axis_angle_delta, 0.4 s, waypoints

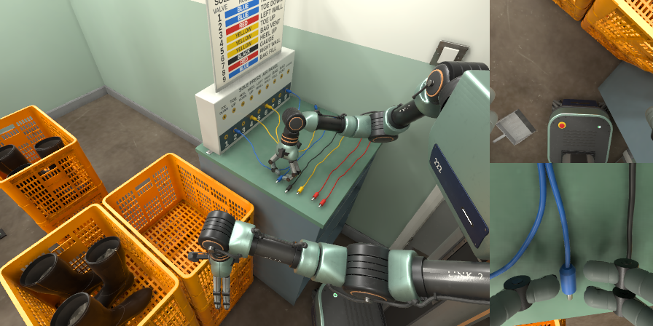R 448 -325 13, 10 28 -95, -80 59 9, 18, tips 0 -18 129, 12 17 131, -12 17 130. L 615 83 55, 0 0 -100, 0 -100 0, 126, tips 0 75 145, 12 -74 147, -12 -74 147. Base. Camera 528 388 823, 6 -69 -72, -100 -7 -2

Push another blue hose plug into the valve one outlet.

right position: 0.0 0.0 -1.1; rotation: -0.32 -0.75 -0.59 0.1; thumb: 0.0 0.0 0.0; index: 0.0 0.0 0.0; middle: 0.0 0.0 0.0
left position: 0.0 0.0 0.0
